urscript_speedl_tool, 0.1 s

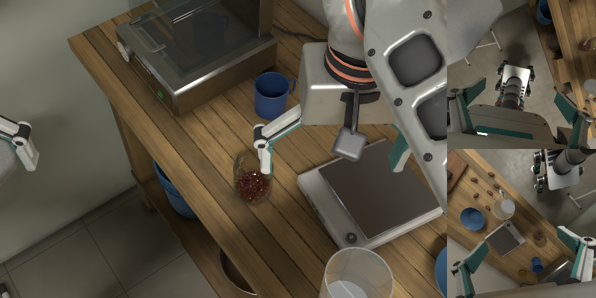R 115 522 330, 0 100 0, -100 0 0, 144. L -330 520 339, 0 100 0, 100 0 0, 144. Camera 926, -2 83 56, 100 3 0

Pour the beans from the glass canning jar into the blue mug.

speedl(in_tool([-0.012, -0.001, -0.086, 0.00, 0.00, 0.00]), a=5) # right
rq_move(0) # right
speedl(in_tool([0.000, 0.002, -0.085, 0.00, 0.00, 0.00]), a=5) # left
rq_move(0) # left
